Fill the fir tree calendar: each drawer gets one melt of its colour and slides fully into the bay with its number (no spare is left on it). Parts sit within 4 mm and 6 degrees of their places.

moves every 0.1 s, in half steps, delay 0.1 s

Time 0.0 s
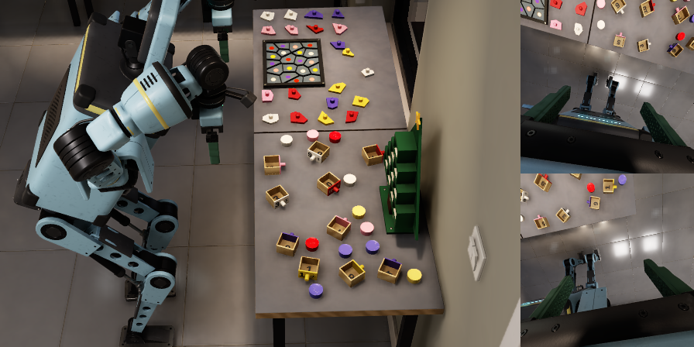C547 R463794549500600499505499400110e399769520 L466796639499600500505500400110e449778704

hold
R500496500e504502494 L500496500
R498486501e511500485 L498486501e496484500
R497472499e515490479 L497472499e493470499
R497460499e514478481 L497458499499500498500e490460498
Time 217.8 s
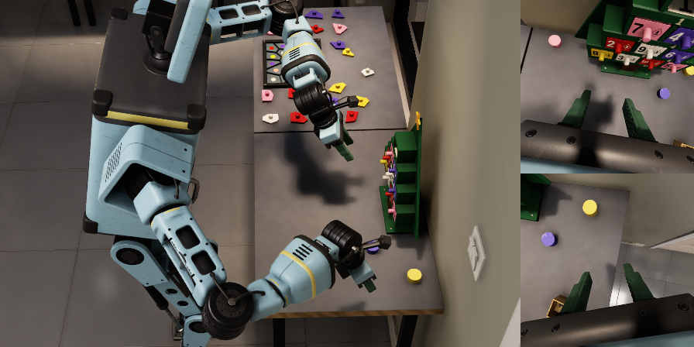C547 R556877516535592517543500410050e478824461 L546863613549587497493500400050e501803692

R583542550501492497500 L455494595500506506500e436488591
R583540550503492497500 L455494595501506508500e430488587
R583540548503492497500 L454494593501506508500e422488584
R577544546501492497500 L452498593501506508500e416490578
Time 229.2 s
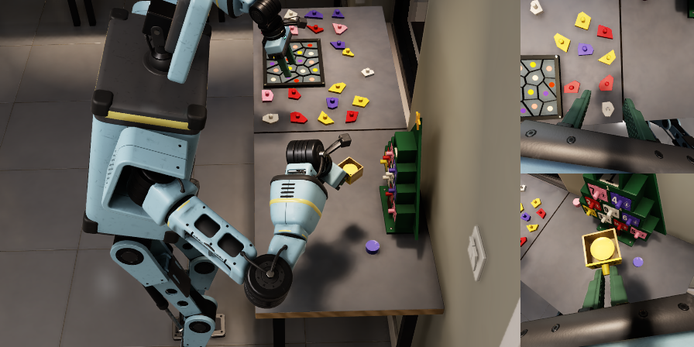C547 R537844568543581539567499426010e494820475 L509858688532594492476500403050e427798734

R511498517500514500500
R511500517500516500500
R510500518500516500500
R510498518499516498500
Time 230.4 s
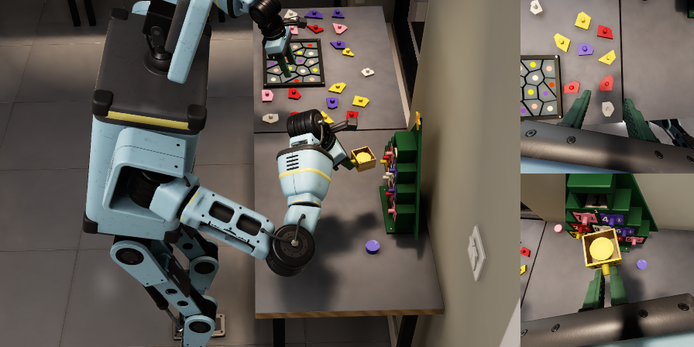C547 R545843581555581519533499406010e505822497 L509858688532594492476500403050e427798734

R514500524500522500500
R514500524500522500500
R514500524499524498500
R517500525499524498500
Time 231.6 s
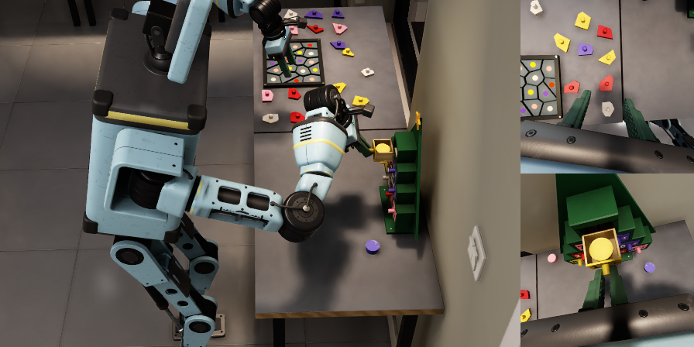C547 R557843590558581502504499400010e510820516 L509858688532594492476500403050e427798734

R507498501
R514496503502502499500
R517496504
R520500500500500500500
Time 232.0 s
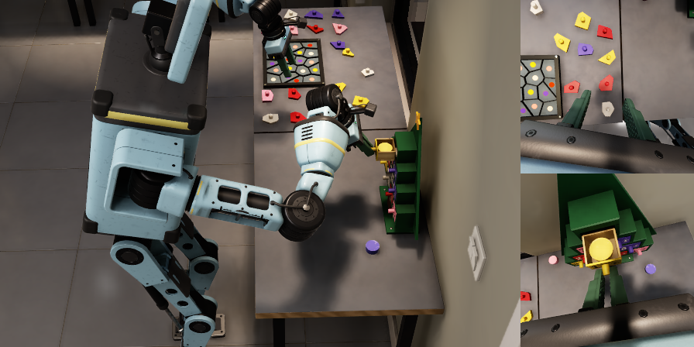C547 R560843591558581502503500400010e511819517 L509858688532594492476500403050e427798734

R528500499
R537500500
R539500501
R539500501
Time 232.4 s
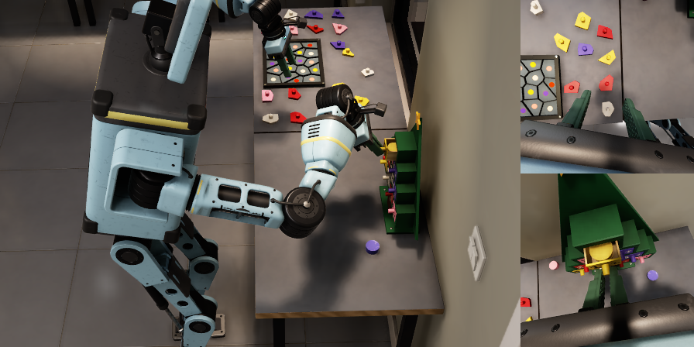C547 R567843591558581502504500400009e511818519 L509858688532594492476500403050e427798734

R530500500
R520500500
R509500501
R504500500500500500514
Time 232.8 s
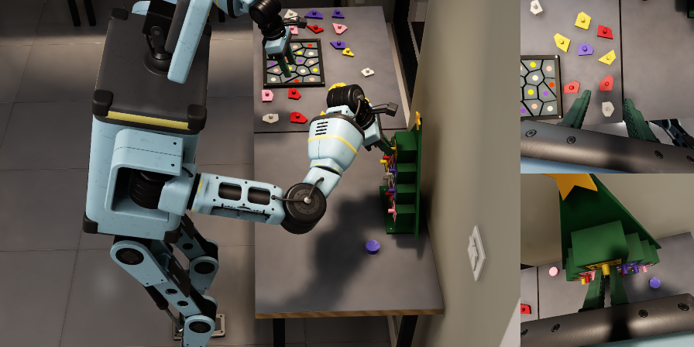C547 R572843591558581502504500400009e511817520 L509858688532594492476500403050e427798734

R504500498
hold
hold
hold
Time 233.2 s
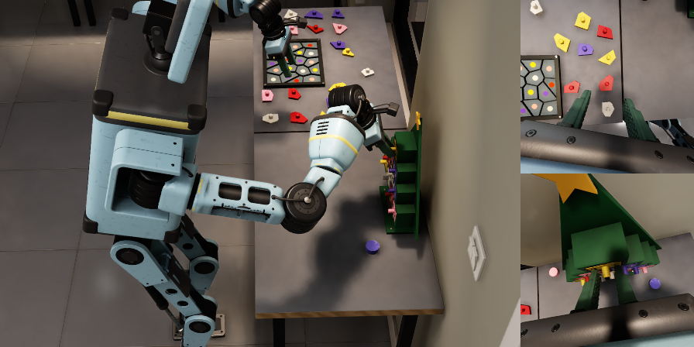C547 R572843591558581502504500400023e512817520 L509858688532594492476499403050e427798734

hold
hold
R478492498
R453484496499500498540e498498479
R432486483501500491540e494506459
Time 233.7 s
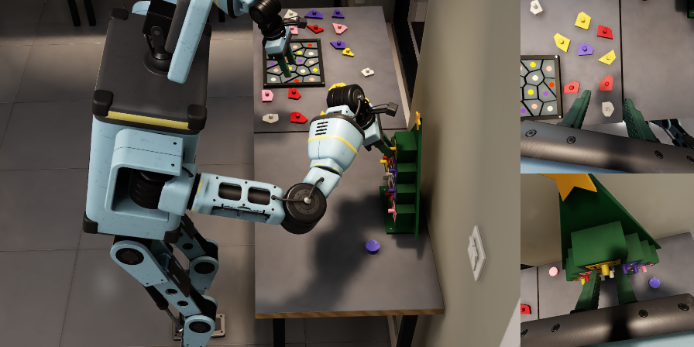C547 R569842591558581502504500400023e511817518 L509858688532594492476499403050e427798734

R419496467499500483540e487518443
R414506455500500478536
R417508450501500476500
R418510448502500478500
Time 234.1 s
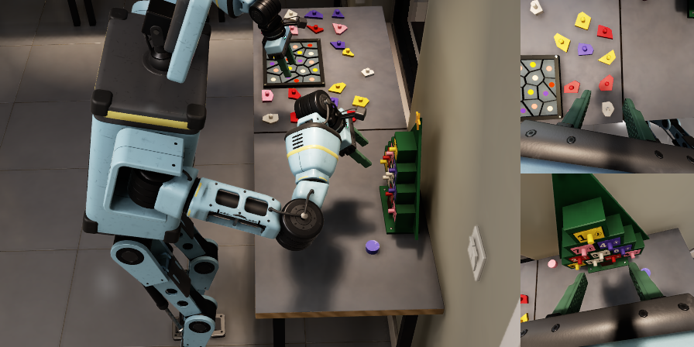C547 R551841583569573503504500400079e508822505 L509858688532594492476499403050e427797734

R421510451500500478500
R438508461499502483500e485514463
R459506474499502487500
R479502487
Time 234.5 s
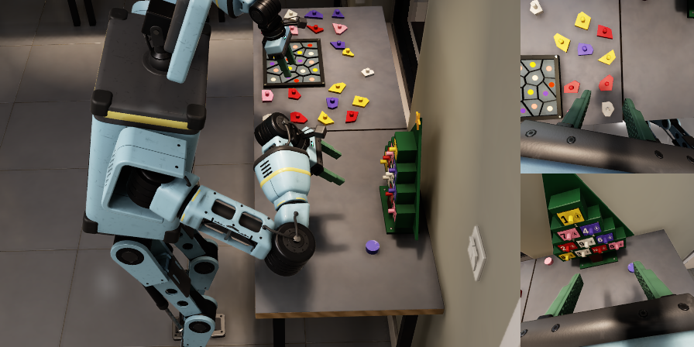C547 R536843574579562503504500400079e504826497 L509858688532594492476499403050e427798734

hold
R500500500500500500500
hold
hold
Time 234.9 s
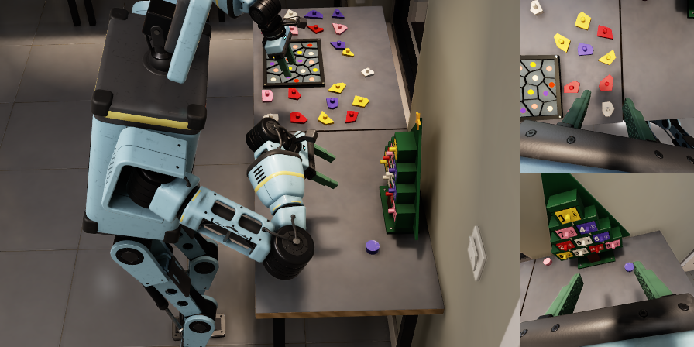C547 R534843573580560503504500400079e503826497 L509858688532594492476499403050e427798734

hold
hold
hold
hold
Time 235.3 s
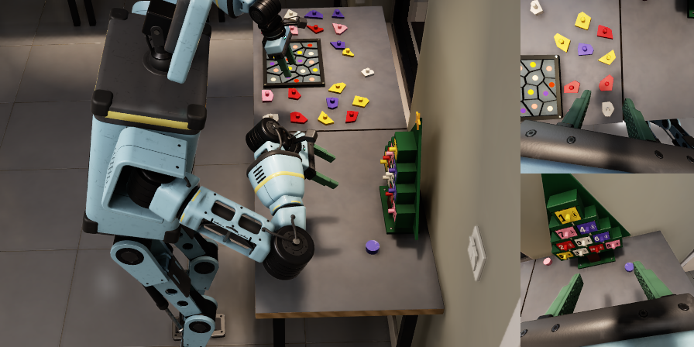C547 R534843573580560503504500400079e503826497 L509858688532594492476499403050e427798734

hold
hold
hold
hold
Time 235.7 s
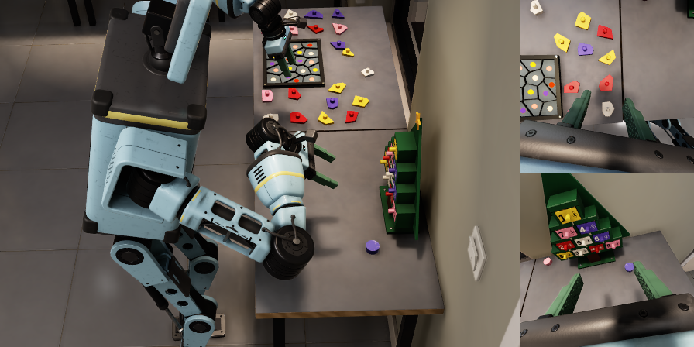C547 R534843573580560503504500400079e503826497 L509858688532594492476499403050e427798734

done
